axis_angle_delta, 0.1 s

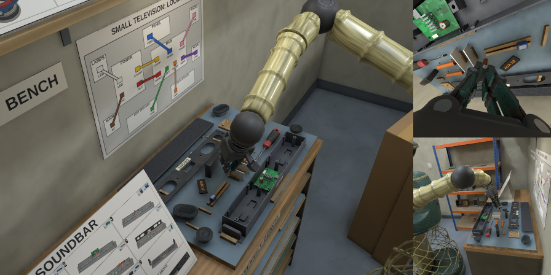R 727 -121 118, 24 -39 -89, 85 52 0, 11. Base. Camera 631 727 897, 15 -77 -62, -98 -18 -1

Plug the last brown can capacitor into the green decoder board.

position: -4.3 -0.5 0.7; rotation: -0.48 0.70 -0.52 0.2; gripper: 0.7
base: 0.0 0.0 0.0
